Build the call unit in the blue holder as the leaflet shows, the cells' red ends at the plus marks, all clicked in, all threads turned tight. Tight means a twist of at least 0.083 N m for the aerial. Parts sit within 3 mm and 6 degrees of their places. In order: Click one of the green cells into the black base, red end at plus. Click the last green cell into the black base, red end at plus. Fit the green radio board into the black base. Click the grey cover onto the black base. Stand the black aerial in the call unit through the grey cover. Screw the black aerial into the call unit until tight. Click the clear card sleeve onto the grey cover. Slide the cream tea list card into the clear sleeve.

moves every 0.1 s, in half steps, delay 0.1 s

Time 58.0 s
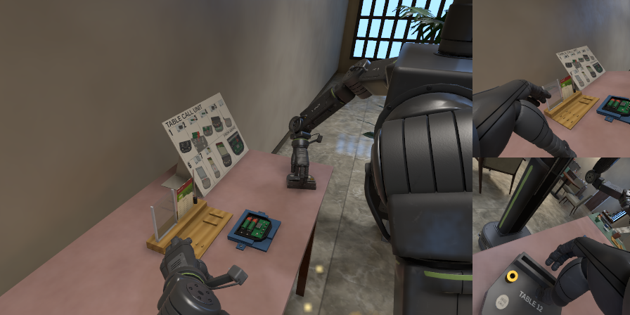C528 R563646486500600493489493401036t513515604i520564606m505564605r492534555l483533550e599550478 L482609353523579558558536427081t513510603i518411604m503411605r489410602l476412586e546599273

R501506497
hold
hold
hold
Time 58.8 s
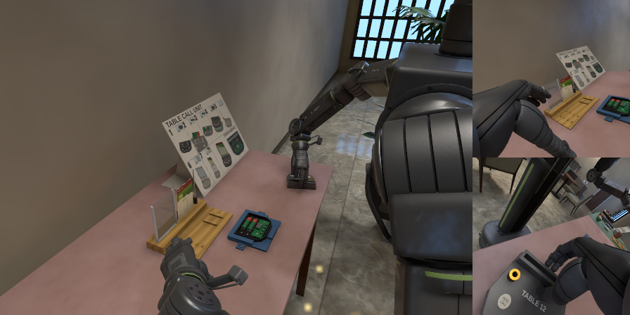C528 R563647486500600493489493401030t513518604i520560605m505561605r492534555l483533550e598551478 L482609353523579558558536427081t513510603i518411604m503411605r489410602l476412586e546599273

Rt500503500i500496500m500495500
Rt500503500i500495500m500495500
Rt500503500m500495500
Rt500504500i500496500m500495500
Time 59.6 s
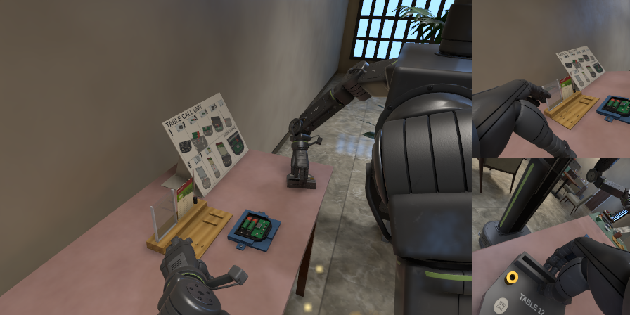C528 R563647486500600493489493401018t513521605i520551606m505552606r492534555l483533550e598551478 L482609353523579558558536427081t513510603i518411604m503411605r489410602l476412586e546599273

Rt503529489i498489495m499488494
Rt503529488i498487495m499487494r500500497
Rm499486494l501500498
Ri497486495r500500498
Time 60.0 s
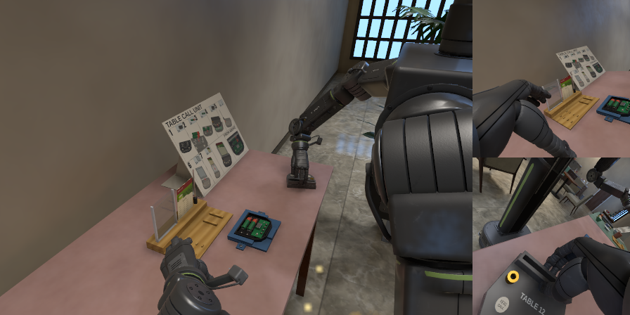C528 R563648486500600493489493401014t513525604i520552605m505551605r492534553l482533548e598551478 L482609353523579558558536427081t513510603i518411604m503411605r489410602l476412586e546599273

Rm499486493r500500498l501500498
Rr500500498l500500498
hold
Rr500500498l500500498
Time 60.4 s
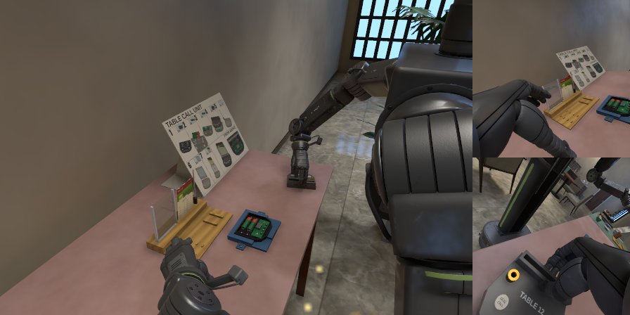C528 R563648486500600493489493401014t513525604i519552605m504551605r492533551l483533546e598551478 L482609353523579558558536427081t513510603i518411604m503411605r489410602l476412586e546599273

hold
R500482496498506501500
R500452491495520503500i499485494r500501499l500501499
R496426481490538506500
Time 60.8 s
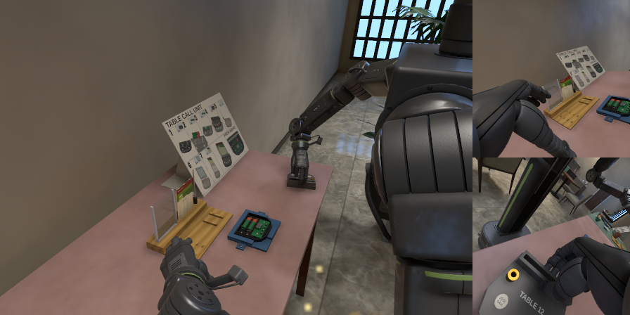C528 R563646486500600493487493401014t513525604i519552605m504551605r492533549l483533544e599551478 L482609353523579558558536427081t513510603i518411604m503411605r489410602l476412586e546599273

R492414466485554506500
R486414448479566507500
R482418436475572505500r499501499l500501499
R478422430472574504500
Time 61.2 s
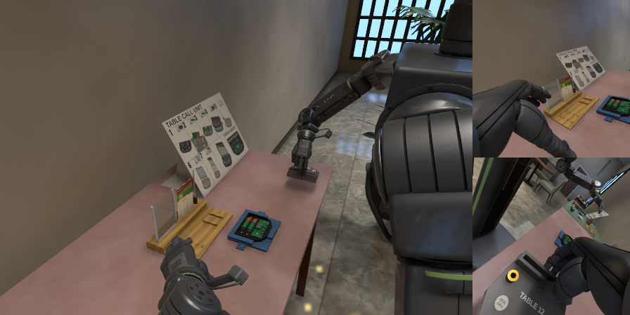C528 R561633480493599486459484410014t513525604i520552605m504551605r492534548l482534543e612543478 L482609353523579558558536427081t513510603i518411604m503411605r489410602l476412586e546599273

R474424427471572502500
R476426426470572501500
R476426426468572500500
R476426426467572498500t502527489r500501499
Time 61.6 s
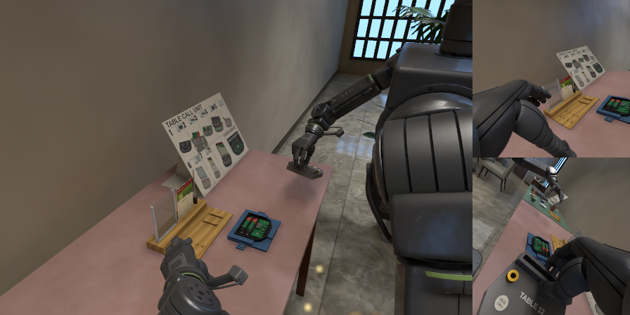C528 R557621468484596476427472438014t513525604i520552605m504551605r491535547l482535543e628538474 L482609353523579558558536427081t513510603i518411604m503411605r489410602l476412586e546599273

R478426425464570497500
R478428425462568494500e568484457
R478428425461566492500e561486461
R475428424460566491500
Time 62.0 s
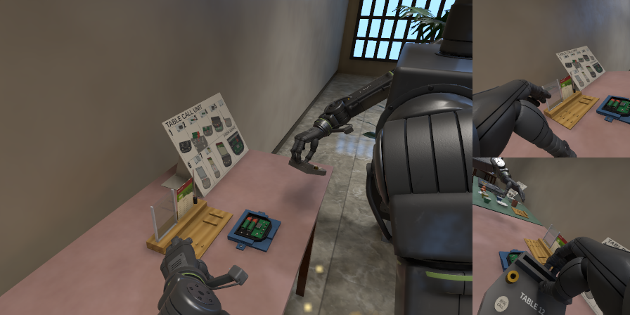C528 R553609456474590466409466478014t513524604i520551605m504551605r491536547l482535542e641534468 L482609353523579558558536427081t513510603i518411604m503411605r489410602l476412586e546599273

R476426426459564489500
R477430428458562487500
R477434432458558487500
R481448446466546489500
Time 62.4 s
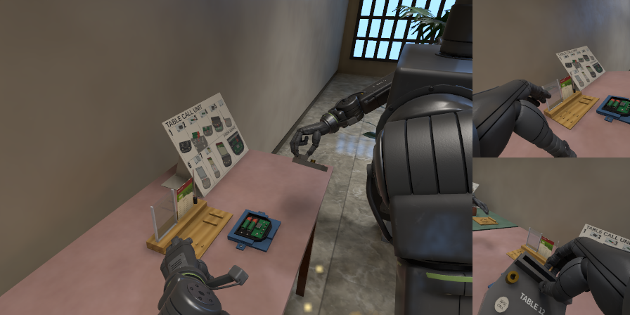C528 R548597444466583456406472520014t512524604i520551605m504551605r491536547l482535542e648530463 L482609353523579558558536427081t513510603i518411604m503411605r489410602l476412586e546599273

R488468467478528494500
hold
hold
hold
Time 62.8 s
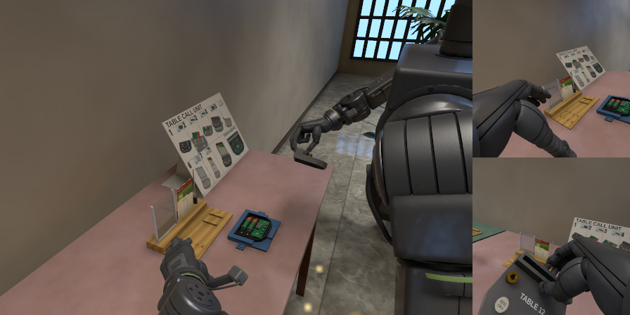C528 R546592439462579452410479538014t512524604i520551605m504551605r491536547l482535542e647525463 L482609353523579558558536427081t513510603i518411604m503411605r489410602l476412586e546599273

hold
hold
hold
hold
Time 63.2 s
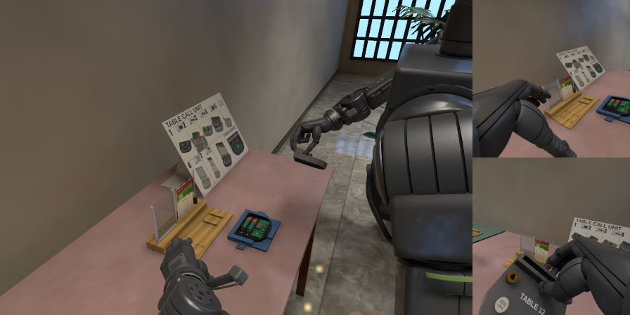C528 R546592439461579452410479538014t512524604i520551605m504551605r491536547l482535542e647525463 L482609353523579558558536427081t513510603i518411604m503411605r489410602l476412586e546599273

R496498500
R489498501502500499500
R480500502503502498500
R469500502505506497500
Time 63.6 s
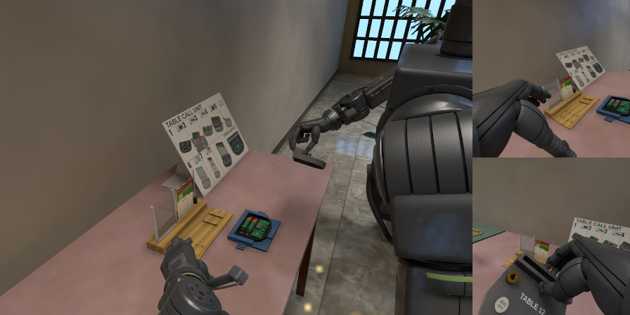C528 R545592439462579452410479538014t512524604i520551605m504551605r491536547l482535542e646525464 L482609353523579558558536427081t513510603i518411604m503411605r489410602l476412586e546599273

R457502501507508496500e463522528
R447500500510508494500e460538530
R442500499511508491500e453550531
R440500493513508490500e446552531
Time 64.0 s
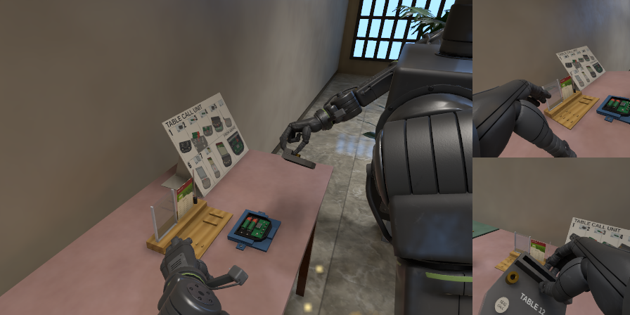C528 R538592440462582457411480541014t512524604i520551605m504551605r491536547l482535542e640528468 L482609353523579558558536427081t513510603i518411604m503411605r489410602l476412586e546599273

R440500488513510490500e435554532
R434500480516510488500e413544538 Le498500501
R425498469521510484500e376530545
R415498461526510481500e333508547
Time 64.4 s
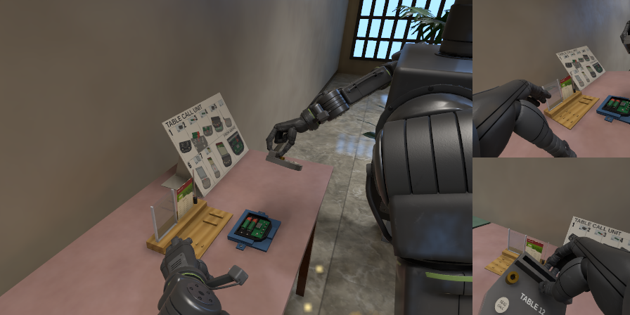C528 R528593438465587465412482544014t512524604i520551605m504551605r491536547l482535542e631536473 L482609353523579558558536427081t513510603i518411604m503411605r489410602l476412586e546599273

R413502457530508476500e310488539
R421504458531506478500e311474520
R433504460530502476500e324462502
R447502463530500476500e341450487 Le498500501
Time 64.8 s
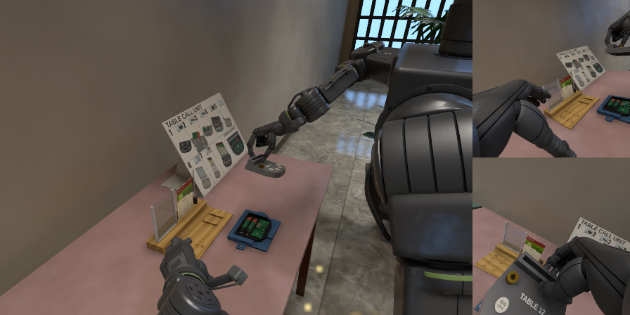C528 R514594432476595481412487545014t512524604i520551605m504551605r491536547l482535542e602537480 L482610353523579558558536427081t513510603i518411604m503411605r489410602l476412586e546599273

R463500471530498476500e362442475
R477496483528498477500e392440472
R488490495524498482500e425442474
R497488502517500486500e455454482
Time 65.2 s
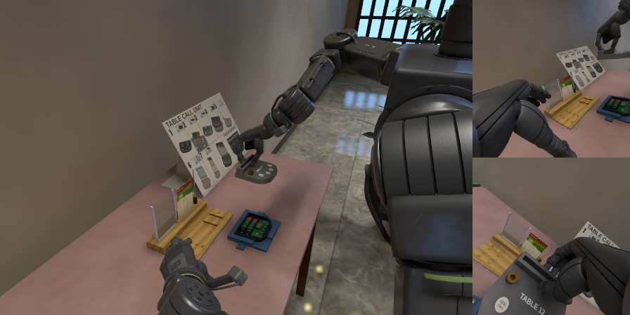C528 R508594428489599497410491543014t512524604i520551605m504551605r491536547l482535542e579528477 L482609353523579558558536427081t513510603i518411604m503411605r489410602l476412586e546599273

R500490504m500487494e477470488
hold
R503498501502500499500
hold
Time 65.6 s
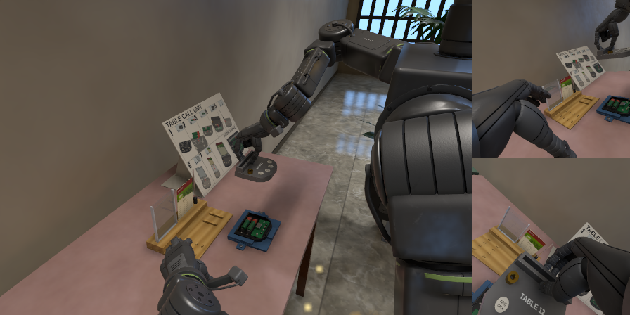C528 R508593429494600503410493543014t512524604i520551605m504551605r491536547l482535542e573522475 L482609353523578558558536427081t513510603i518411604m503411605r489410602l476412586e546599273

hold
hold
hold
hold
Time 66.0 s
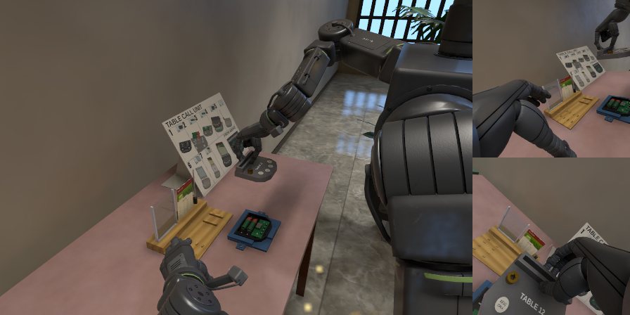C528 R507593429494600503410493542014t512524604i520551605m504551605r491536547l482535542e573522475 L482609353523579558558536427081t513510603i518411604m503411605r489410602l476412586e546599273

hold
hold
R503526498
R503556498
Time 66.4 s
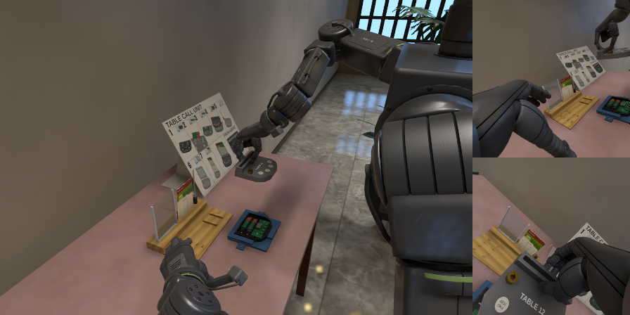C528 R507593429494600503410493542014t512524604i520551605m504551605r491536547l482535542e573522475 L482609353523579558558536427081t513510603i518411604m503411605r489410602l476412586e546599273

R503592498
R503614501e473572493 Le500500500
R503630501e473580490
R504634500e472582484
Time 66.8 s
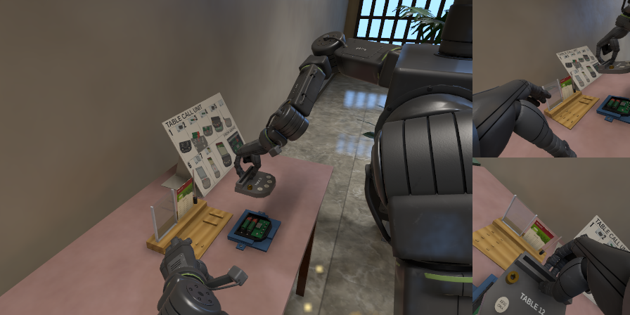C528 R507608429494600503410493543014t512524604i520551605m504551605r491536547l482535542e570530474 L482609353523579558558536427081t513510603i518411604m503411605r489410602l476412586e546599273

R503630498
R505622497e495596482
R503602498
R504582500
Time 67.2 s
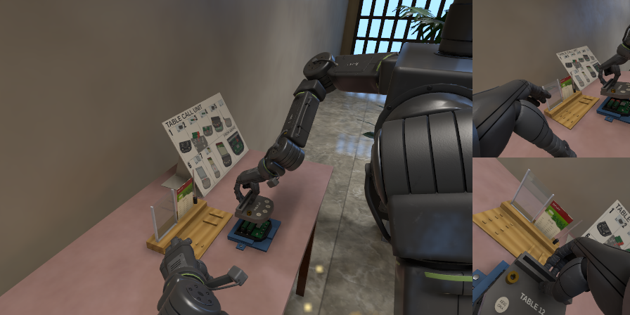C528 R508630429494600503410493542014t512524604i520551605m504551605r491536547l482535542e566544472 L482609353523579558558536427081t513510603i518411604m503411605r489410602l476412586e546599273

R503550501
hold
hold
hold
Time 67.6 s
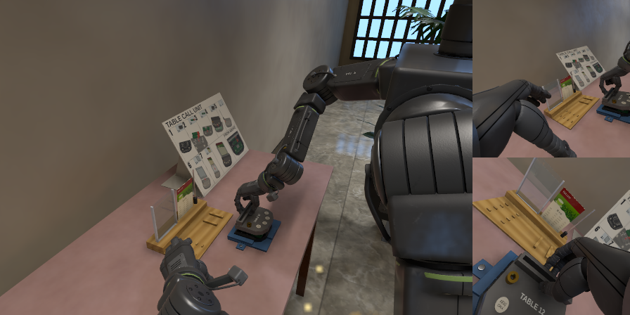C528 R508638429494600503410493542014t512524604i520551605m504551605r491536547l482535542e566553470 L482609353523579558558536427081t513510603i518411604m503411605r489410602l476412586e546599273

hold
R500506500497498499500
R497512499495496499500
R497516499t502528488i497485493
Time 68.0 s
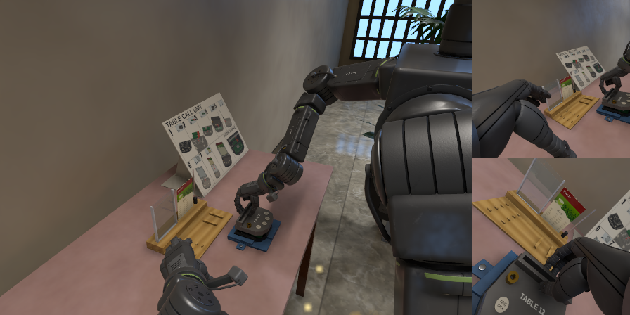C528 R508639429494600502409494542014t512524604i520551605m504551605r491536547l482535542e566553470 L482609353523578558558536427081t513510603i518411604m503411605r489410602l476412586e546599273

R497514499495498499500
R500510500497500499500
R502508499
R502508499i500485494
